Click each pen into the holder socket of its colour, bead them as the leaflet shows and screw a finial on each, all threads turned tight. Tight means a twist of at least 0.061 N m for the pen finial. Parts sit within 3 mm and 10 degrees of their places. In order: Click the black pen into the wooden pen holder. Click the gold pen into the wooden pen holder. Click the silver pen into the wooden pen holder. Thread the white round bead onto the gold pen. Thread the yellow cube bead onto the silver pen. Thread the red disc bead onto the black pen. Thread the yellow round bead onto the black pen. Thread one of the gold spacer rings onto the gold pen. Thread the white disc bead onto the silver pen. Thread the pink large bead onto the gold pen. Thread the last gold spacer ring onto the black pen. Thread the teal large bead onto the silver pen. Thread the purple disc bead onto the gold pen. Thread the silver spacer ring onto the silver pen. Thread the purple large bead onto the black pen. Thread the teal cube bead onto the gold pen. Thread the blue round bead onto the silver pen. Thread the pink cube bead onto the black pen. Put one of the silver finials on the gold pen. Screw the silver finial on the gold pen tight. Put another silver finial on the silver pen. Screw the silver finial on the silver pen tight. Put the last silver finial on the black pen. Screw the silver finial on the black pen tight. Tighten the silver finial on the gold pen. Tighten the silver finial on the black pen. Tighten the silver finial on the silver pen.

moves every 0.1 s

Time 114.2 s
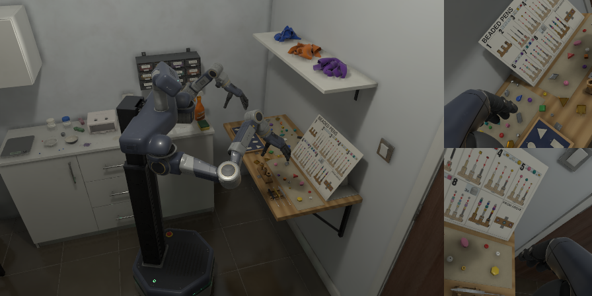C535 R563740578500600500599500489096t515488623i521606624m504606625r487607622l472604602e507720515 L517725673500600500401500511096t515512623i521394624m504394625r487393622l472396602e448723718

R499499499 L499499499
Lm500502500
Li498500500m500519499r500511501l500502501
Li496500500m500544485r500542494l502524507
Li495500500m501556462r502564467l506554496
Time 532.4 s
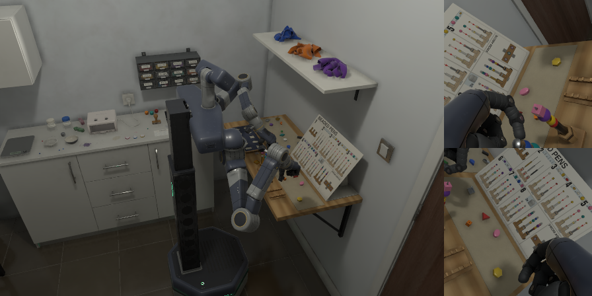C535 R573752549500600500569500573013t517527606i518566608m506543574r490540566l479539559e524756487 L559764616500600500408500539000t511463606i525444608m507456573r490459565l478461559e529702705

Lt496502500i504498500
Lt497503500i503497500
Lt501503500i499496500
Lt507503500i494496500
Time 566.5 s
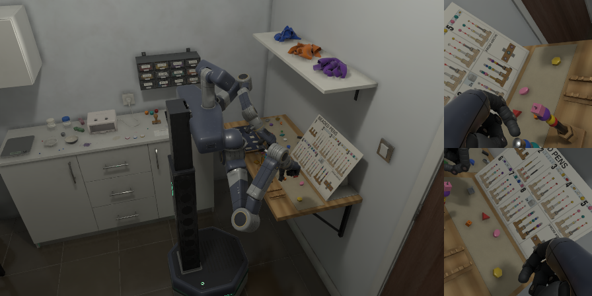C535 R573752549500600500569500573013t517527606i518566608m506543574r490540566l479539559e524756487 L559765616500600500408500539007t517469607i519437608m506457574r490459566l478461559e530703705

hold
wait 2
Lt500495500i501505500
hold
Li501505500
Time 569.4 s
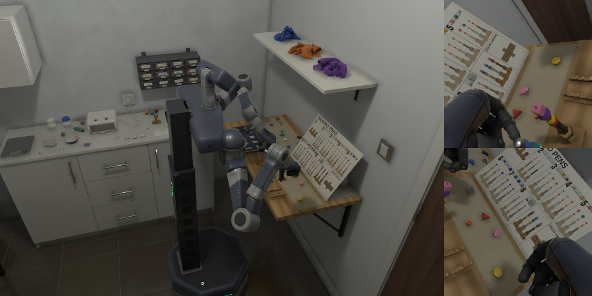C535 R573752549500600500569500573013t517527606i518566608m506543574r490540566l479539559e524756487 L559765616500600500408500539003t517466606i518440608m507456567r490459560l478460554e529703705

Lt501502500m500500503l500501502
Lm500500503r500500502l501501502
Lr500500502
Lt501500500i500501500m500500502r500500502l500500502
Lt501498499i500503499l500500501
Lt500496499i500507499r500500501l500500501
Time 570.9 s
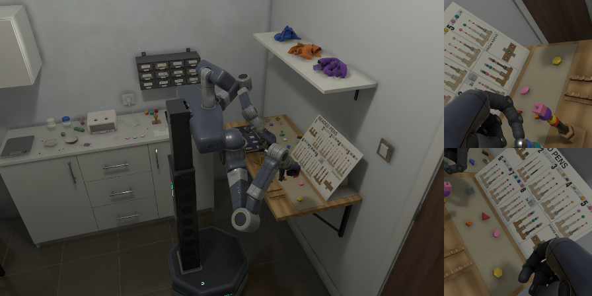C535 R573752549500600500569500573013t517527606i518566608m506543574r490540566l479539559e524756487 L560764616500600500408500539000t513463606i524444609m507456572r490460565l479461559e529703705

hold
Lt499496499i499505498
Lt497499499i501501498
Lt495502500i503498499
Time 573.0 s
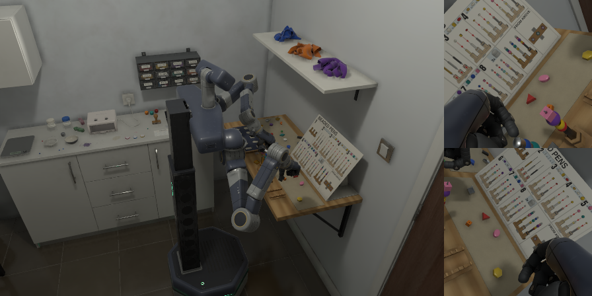C535 R573752549500600500569500573013t517527606i518566608m506543574r490540566l479539559e524756487 L559764616500600500400500500008t518469606i518437608m507456574r490460566l478461560e537700696

L498500500501467500500e523493460
L498500500500471500500
L498499500500483500500
L498500501501494500500
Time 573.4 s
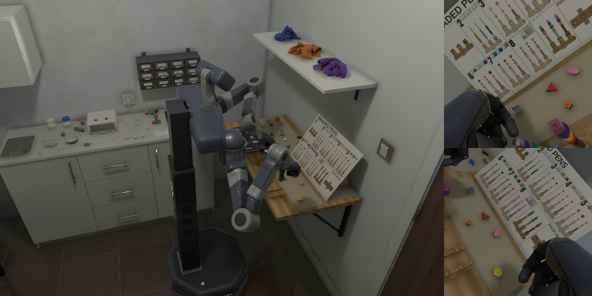C535 R573752548500600500569500573013t517527606i518566608m506543574r490540566l479539559e524756487 L559764616500600500406500466008t518469606i518437608m507456574r490460566l478461560e544698683

hold
hold
Lt500495500i501505500
L499500499
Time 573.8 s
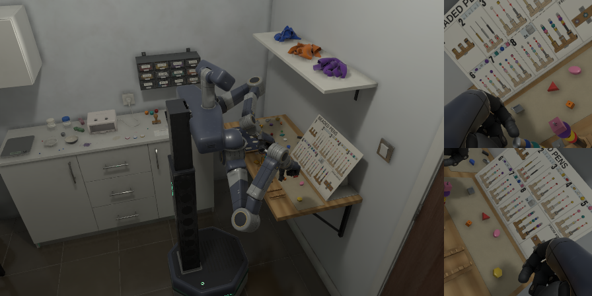C535 R573752549500600500569500573013t517527606i518566608m506543574r490540566l479539559e524756487 L559765616500600501406500466005t518467606i518439608m507456574r490460566l478461560e545698682

Li500505500
Li500505500
Lt500500498i500504498m500500499
Lt501493495i502509494m500500497r500500498l501500498
Lt502486491i503514490r500500497
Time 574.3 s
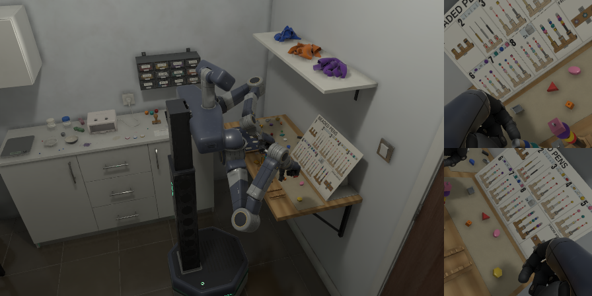C535 R573752549500600500569500573013t517527606i518566608m506543574r490540566l479539559e524756487 L559765616500600501406500466001t518465605i519442608m507456572r491460565l479461559e545698682

Lt502485491i503515490m500500497l501500497
Lt502484492i503517490m500500497r500500497
Lt501486493i502515491m500500497r499500497l500500498
Lt501484491i502517489m500500497l500500498
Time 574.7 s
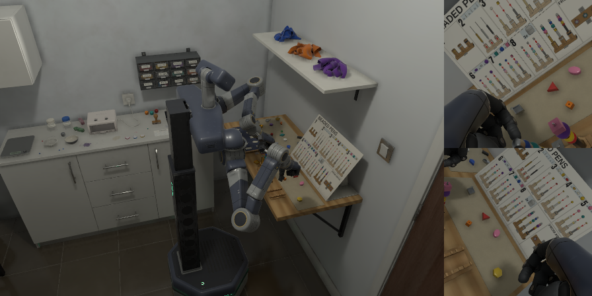C535 R573752549500600500569500573013t517527606i518566608m506543574r490540566l479539559e524756487 L559765616500600501406500466000t518464606i519442608m507456569r490460561l479460556e545698682

Li503517489m500500497r500500497l500500498
L499500500499504500500m500500497l500499498
L499500500499521500500m500500497r500499497l500499498
L499500501500540501500e475505545
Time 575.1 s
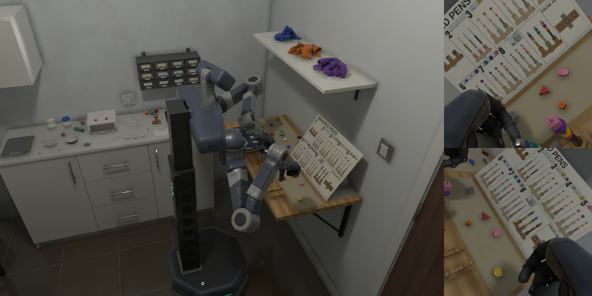C535 R573752549500600500569500573013t517527606i518566608m506543574r490540566l479539559e524756487 L559765616500600500401500488000t518464606i518442608m507456565r490459558l478459553e543699686

L500500501500548501500m500500497l500499498e465506552
L500500500499546500500t501485492i504516490m500499498r500499498l500499498
L499500500499529499500t501485491i504517489
L499500500499511499500r500499499
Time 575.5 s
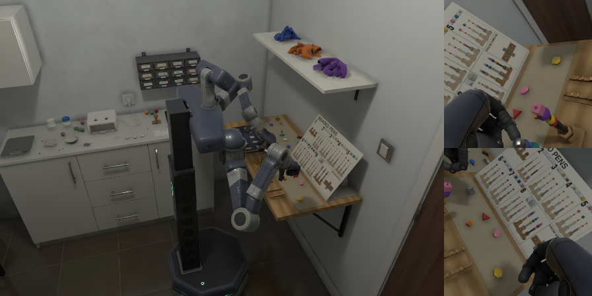C535 R573752549500600500569500573013t517527606i518566608m506543574r490540566l479539559e524756487 L559765616500600500408500540000t519464606i518442608m507455563r490458556l478458551e530702704

Lt499488493i503514491m500500499r499498499
Lt498492495i502511493l500499499
L499500500500502500500t499489494i503513492
L499500500501515501500t499487493i503515490
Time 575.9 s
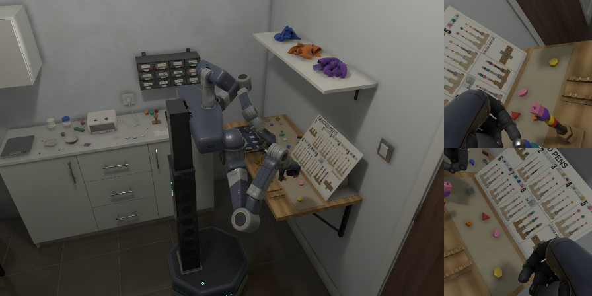C535 R573752549500600500569500573013t517527606i518566608m506543574r490540566l479539559e524756487 L559765616500600500411500545001t519465606i518443608m507455562r489457555l478457550e529703706

L499500500501530501500t500485492i504516489e483507516
L499500500500537500500t500484491m500500501l501501500
L499500500499537500500t500486492
L499500500499525500500t499488494i503514491
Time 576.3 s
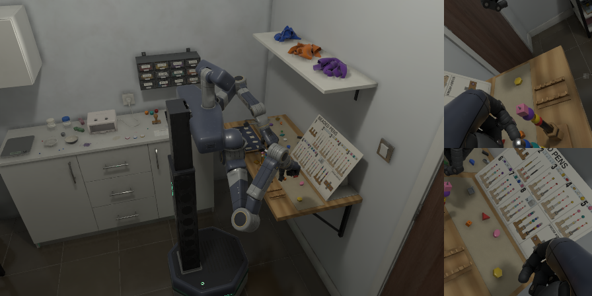C535 R573752549500600500569500573013t517527606i518566608m506543574r490540566l479539559e524756487 L560765616499600500444499583001t519464606i518443608m507455563r489457555l478458550e523708712

Lt499491495i503511493m500500499
L499500500500502500500t498494497i502509495
L498500500t498492496i501511493
Lt499490495i499512493
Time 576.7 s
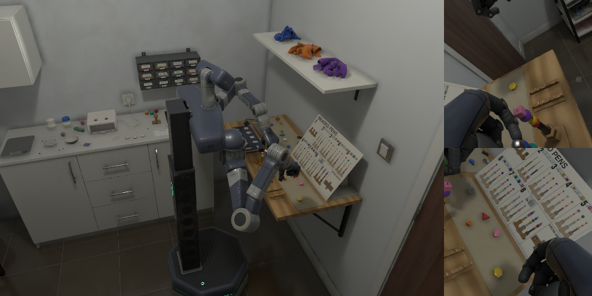C535 R573752549500600500569500573013t517527606i518566608m506543574r490540566l479539559e524756487 L559765615499600500448500585001t517465606i519443608m507455562r489457555l478458550e522711712

Lt501489494i501512492m500500501
Lt502488493i503513491
Lt501492496i502509495
Lt500499499i500502499m500500499
Lt500501500i500499500m500500499
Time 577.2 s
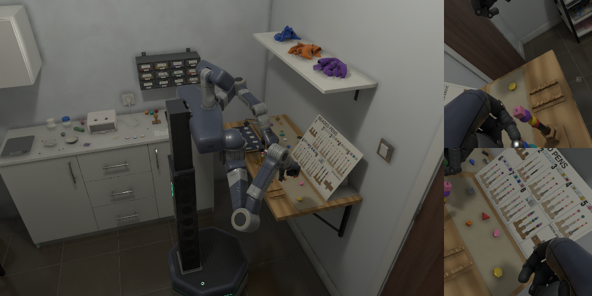C535 R573752549500600500569500573013t517527606i518566608m506543574r490540566l479539559e524756487 L559765615499600500448500585002t517465606i518443608m507455562r489457555l478458550e522711712

Lt500503500i500497500
Lt500504502i500496500
Lt500504501i500496500
Lt500503500
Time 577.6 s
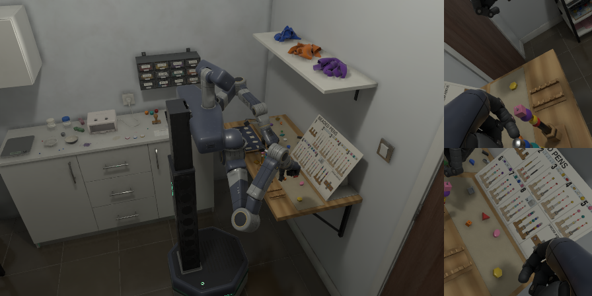C535 R573752549500600500569500573013t517527606i518566608m506543574r490540566l479539559e524756487 L560765615499600500447499585007t517468607i518438608m507455562r489457555l478458550e522711712

hold
Lt499503499
hold
L498500501500494500500
L498500502500480500500
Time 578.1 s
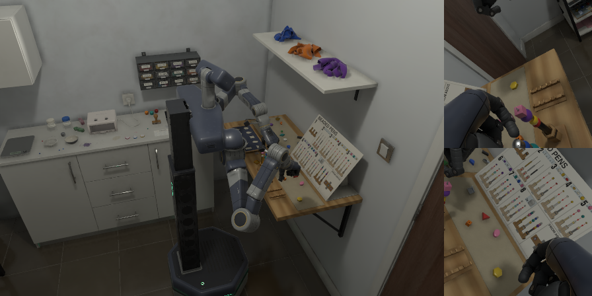C535 R573752549500600500569500573013t517527606i518566608m506543574r490540566l479539559e524756487 L560765615499600500444499583008t517469605i518437608m507455562r489457555l478458550e523710712

L497500502500468499500e507484492
L497500501500462499500t500500501i499499500m500501502r500501502l500501501
L498499500500460500500t501499501m500502507r500501504l500501503
L499499500500458500500t501498501m500502508r500502507l501502506e530485466
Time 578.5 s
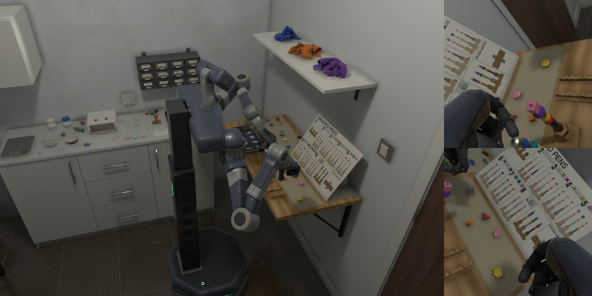C535 R573752549500600500569500573013t517527606i518566608m506543574r490540566l479539559e524756487 L559765616499600500410499543009t517471606i518437608m507456564r490458557l478459552e529703706

L499499500500456499500m500501507r500501504l500500504
L498499500501456499500m500499506l500500502e534489451
L497499500501456500500r500500502l500500502
L497499500501468500500
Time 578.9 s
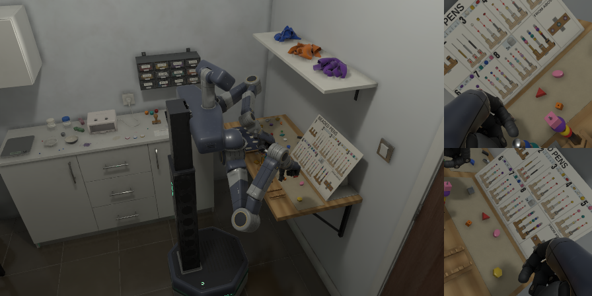C535 R573752549500600500569500573013t517527606i518566608m506543574r490540566l479539559e524756486 L559765616500600500402500478008t517469606i518436608m507457573r490459562l478460556e543699687

hold
Lm499500501r500500502l501500502
L498500501500500500500
Lr500500502
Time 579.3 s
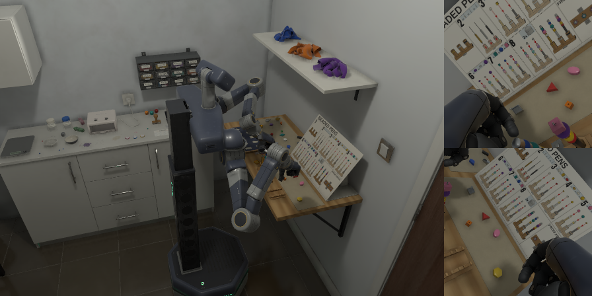C535 R573752549500600500569500573013t517527606i518566608m506543574r490540566l479539559e524756486 L559765616500600500406500467008t517469606i518436608m506457574r490459564l478460558e545699683

L499500500t500499500i500502500r500501502l500501501
Lt500495500i501506500
L499500500
Li501506500
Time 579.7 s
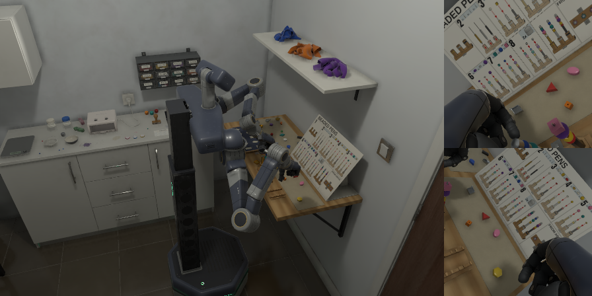C535 R573752549500600500569500573013t517527606i518566608m506543574r490540566l479539559e524756486 L559765616500600500406500467002t517466607i518440609m506457574r490460566l478461560e545699682

Lt500501500l501500500
Lt501498498i501505497m500500499r500500499l501500499
Lt501491494i502511493m501500497r500500497l501499498
Lt502484491i503516489l501500497
Lt502485491m500500497r500500497l501500497
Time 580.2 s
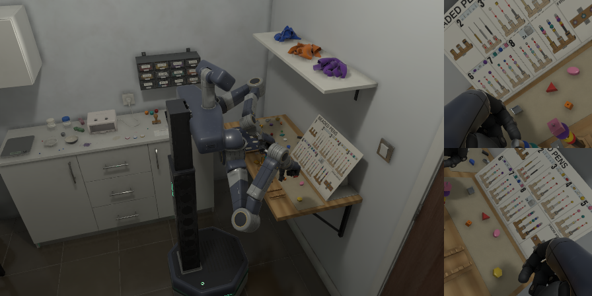C535 R573752549500600500569500573013t517527606i518566608m506543574r490540566l479539559e524756486 L559765616500600500406500467001t518465606i519443608m507457571r490460564l479461557e545699682

Lt502483491i503517490m500500497r500500497l501500497
Li503517489m500500497
Lm500500497r500500497l500500498
Lm500500497l500500498
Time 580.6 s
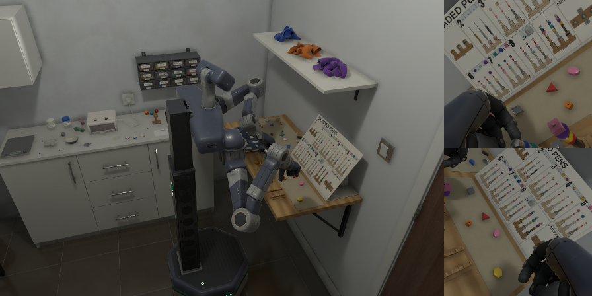C535 R573752549500600500569500573013t517527606i518566608m506543574r490540566l479539559e524756487 L559765616500600500406500467000t518465606i519443608m506456568r490460560l479461554e545699682

Lm500500497r500499497l500500498
hold
Lm500500497r500499498l500499498
hold
Lm500499498r500499498
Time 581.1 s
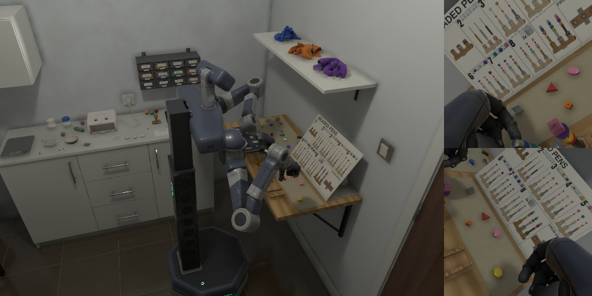C535 R573752549500600500569500573013t517527606i518566608m506543574r490540566l479539559e524756487 L559765616500600500406500467000t518465606i519443608m506456563r490459557l478460552e545699682

hold
Lm500499499r500499499l500499499
L499500501500512500500e493497512
L499500501500528500500
L499500501500537500500r499499499l500499500e475503541
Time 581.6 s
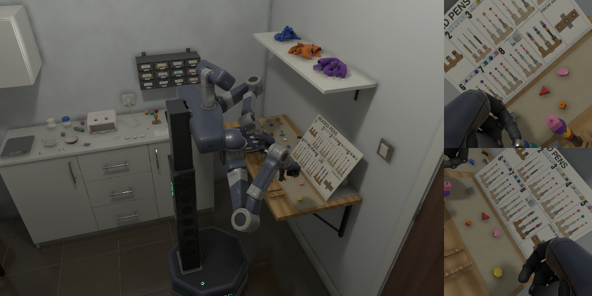C535 R573752549500600500569500573013t517527606i518566608m506543574r490540566l479539559e524756487 L559765616500600501401500486001t519465606i519443608m506455562r490458556l478459551e542699688

L499500501500539500500
L499500500499528500500
hold
L499500500
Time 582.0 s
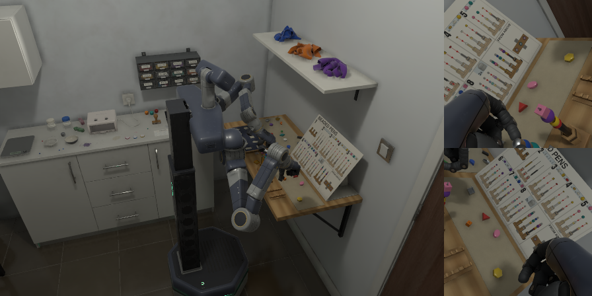C535 R573752549500600500569500573013t517527606i518566608m506543574r490540566l479539559e524756486 L559765616500600500403500525001t521465606i519442609m506455562r489457556l478458551e533702701

L499500500500500500500
hold
L499500500500501500500
L499500500500512500500e491501509
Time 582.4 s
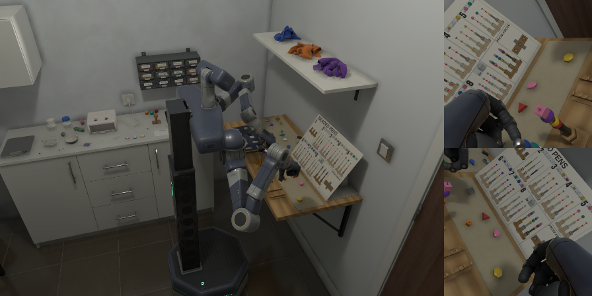C535 R573752549500600500569500573013t517527606i518566608m506543574r490540566l479539559e524756486 L559765616500600501404500528001t521465606i519442609m506455562r489457556l478458551e533702701

L499501500500529500500e477499522
L499501500500533500500
L499500500499520500500
Lt497485490i504518488
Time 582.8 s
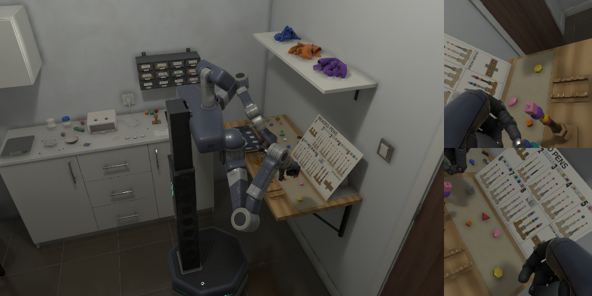C535 R573752549500600500569500573013t517527606i518566608m506543574r490540566l479539559e524756487 L560765616500600500420500560000t522464606i519443608m506455562r489457556l478458551e525703709

hold
hold
L499500500500515500500e492494504
L499500500500530500500
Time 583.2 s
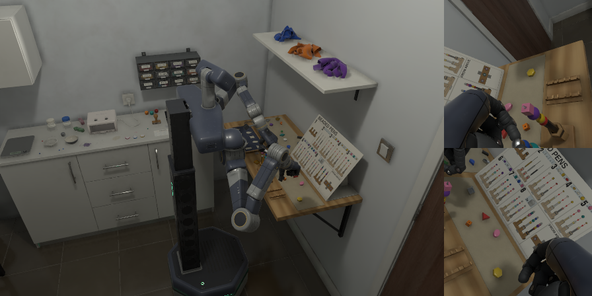C535 R573752549500600500569500573013t517527606i518566608m506543574r490540566l479539559e524756487 L560765616500600501430499571000t521464606i518443608m506455562r489457556l478458551e524702710

L500500500500531500500
L500500500499518500500
L499500500499506499500
hold
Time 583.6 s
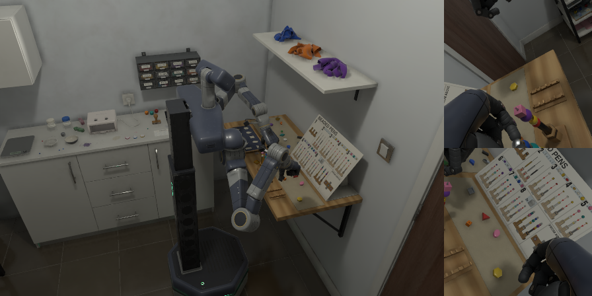C535 R573752549500600500569500573013t517527606i518566608m506543574r490540566l479539559e524756487 L560765615500600500448500585000t521465606i518443608m506455562r489457556l478458551e522707712

hold
Lt498489494i503512492
Lt499497499i500503499
Lt500501500i500499500
Lt500503500i500497500
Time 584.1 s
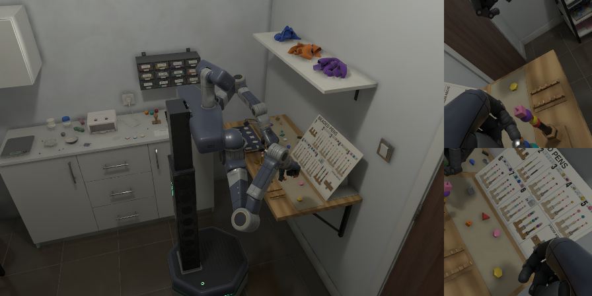C535 R573752549500600500569500573013t517527606i518566608m506543574r490540566l479539559e524756487 L560765615500600500448500585002t522465606i518442609m506455562r489457556l478458551e522707712

Lt500504501i500496499
Lt499505501i499494499m500500501r500500501l500500501
Lt498504501m500501506r500501504l501502504
Lt497501499i499498500m500500507l501503504
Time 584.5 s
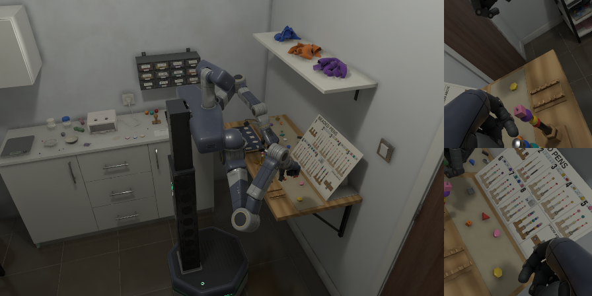C535 R573752549500600500569500573013t517527606i518566608m506543574r490540566l479539559e524756487 L560765615500600500448500585009t520470607i518436608m506456566r490458558l478459553e522707712

Lm500500506r500502506l501501503
Lt498499499m500500506r500500504l500500502
L499499501500496500500t498500500m500501505r500499504l500500502
L499500501501482500500m500500502r500500502
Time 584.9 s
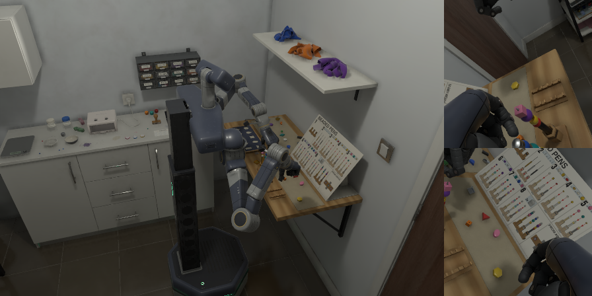C535 R573752549500600500569500573013t517527606i518566608m506543574r490540566l479539559e524756487 L560765616500600500442500582008t518469606i518436608m506457573r490458563l478460556e522706712

L498500501501470500500m500500502r500500502l500500502e509494492
L497500501500464500500l501500502e516503488
L498499501500460500500r500501501
L498499500500458500500r500501501l501500501
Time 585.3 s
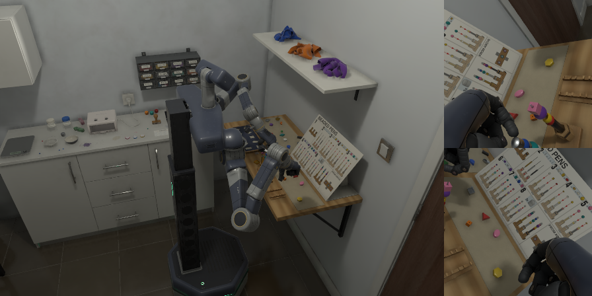C535 R573752549500600500569500573013t517527606i518566608m506543574r490540566l479539559e524756487 L559765616499600500408499539008t517470606i518436608m507456574r490459565l479460558e528703706

L498499500500456499500l500500501e534487458
L498500500501455499500
L498499500501455500500e532492448
L498499500501465500500l501501501
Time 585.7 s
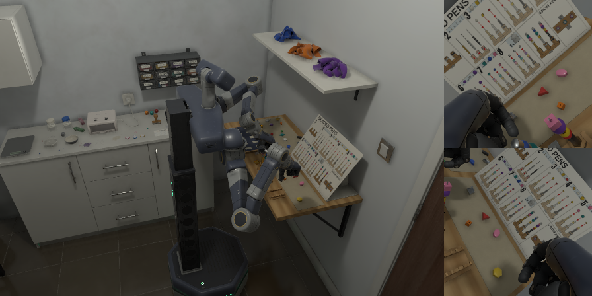C535 R573752549500600500569500573013t517527606i518566608m506543574r490540566l479539559e524756487 L559765615500600500403500475008t517470606i518436608m507456574r490460566l478460559e543699687

L498500501501483500500
L498500501
hold
L498499501500500500500
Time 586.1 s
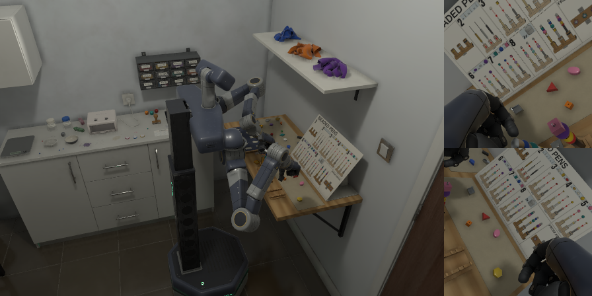C535 R573752549500600500569500573013t517527606i518566608m506543574r490540566l479539559e524756487 L559765616500600500406500466008t517470606i518436608m507456574r490460566l479461560e545699682

hold
hold
Lt500495500i500505500
L499500501
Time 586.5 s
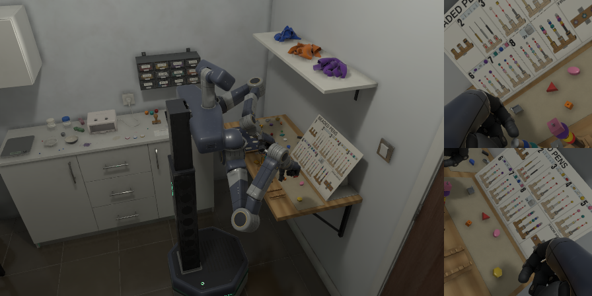C535 R573752549500600500569500573013t517527606i518566608m506543574r490540566l479539559e524756487 L559765616500600500406500466005t517468606i518438608m507456574r490460566l479461560e545699682

Li501505500
Li501505500
Lt501501499i501503498
Lt501494496i501508495m500500498r500500498l500499498
Lt502487492i503513491m500500497r500500497l501500497
Lt502485491i503515490m500500497
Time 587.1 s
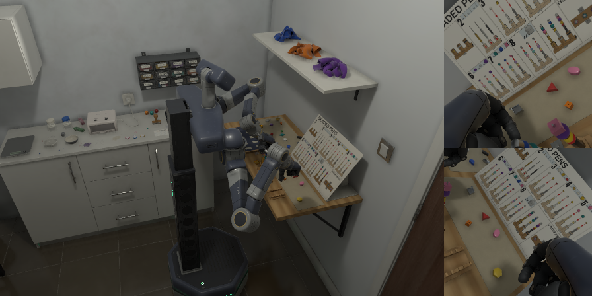C535 R573752549500600500569500573013t517527606i518566608m506543574r490540566l479539559e524756487 L559765616500600500406500466001t518465605i518442607m507456572r490460564l479461558e545699682

Lt502484491i504516490m500500497r500500497l501500497
Lm500500497r500500497
Lm500500497l500500498
Li504517490m500500497r500500497l500500498
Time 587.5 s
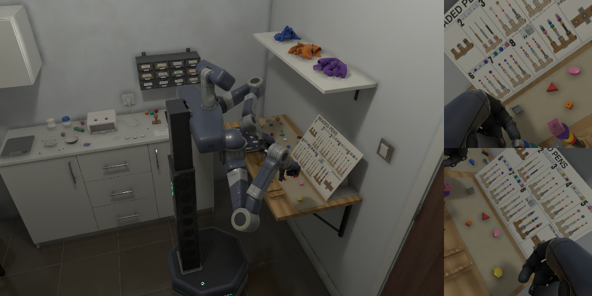C535 R573752549500600500569500573013t517527606i518566608m506543574r490540566l479539559e524756487 L559765616500600500406500466001t518465606i518442608m507456568r490460561l479461555e545699682

hold
Lm500500497r500499497l500499498
hold
Lt502484490m500500497r500499498l500499498
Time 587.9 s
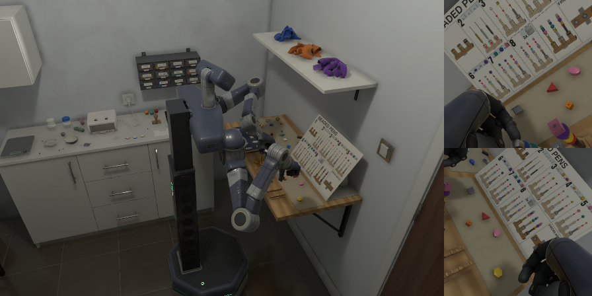C535 R573752549500600500569500573013t517527606i518566608m506543574r490540566l479539559e524756487 L559765616500600500406500466001t518465606i518443608m507456565r490459558l478460552e545699682

hold
hold
L499500501500516500500m500499499r500499499l500499499
L499500501500533500500e480502537
L499500501499539500500
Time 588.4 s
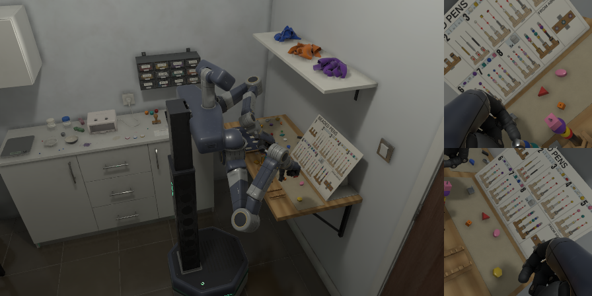C535 R573752549500600500569500573013t517527606i518566608m506543574r490540566l479539559e524756487 L559765616500600501401500490001t520465606i518443608m507455563r490458556l478459551e541699690

L499500500499537500500r499498499e471506541
L499500500500523500500
L499500500500509500500
L499500499
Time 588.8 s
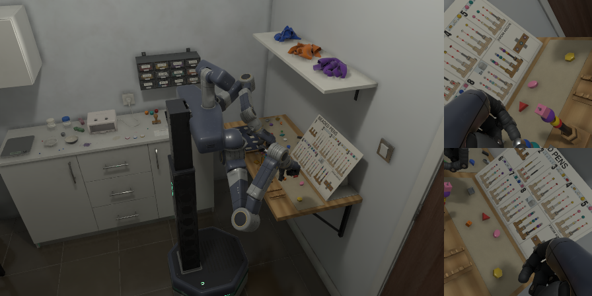C535 R573752549500600500569500573013t517527606i518566608m506543574r490540566l479539559e524756487 L559765616500600501403500525000t522464606i518443608m507455563r489457556l478459551e533701701

hold
L499500500500502500500t497485491i504517489
L499500500500516500500
L499500499500532500500e476504525
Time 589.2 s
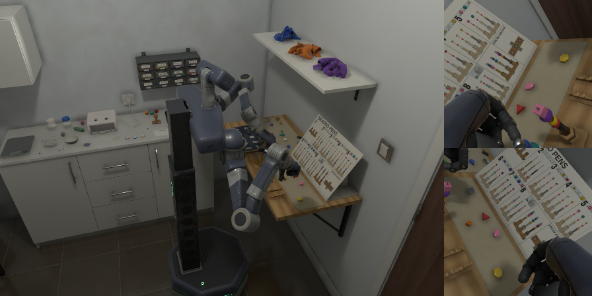C535 R573752549500600500569500573013t517527606i518566608m506543574r490540566l479539559e524756487 L559765616499600501406499535000t521464606i518443608m507455563r489457556l478459551e531702703

L499500500499530500500e477499520
L499500501499515500500
hold
L499500500
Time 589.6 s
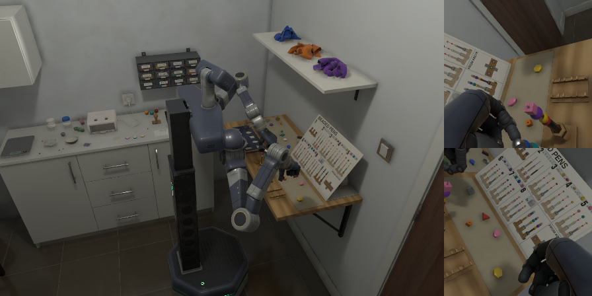C535 R573752549500600500569500573013t517527606i518566608m506543574r490540566l479539559e524756487 L559765616500600500419499559000t521464606i518443608m507455563r489457556l478459551e525702709

hold
L499501500500509500500e496498503
L499501500500523500500t496485491i504517488
L500500500500532500500
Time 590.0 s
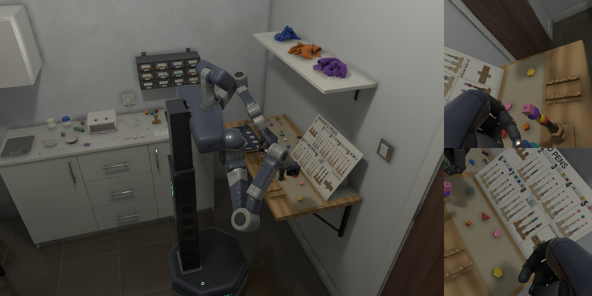C535 R573752549500600500569500573013t517527606i518566608m506543574r490540566l479539559e524756487 L559765616499600501430499571000t521464606i518443608m507455563r489457556l478459551e523702710

L500500500499525499500e495515507
L500500500499511499500
hold
hold
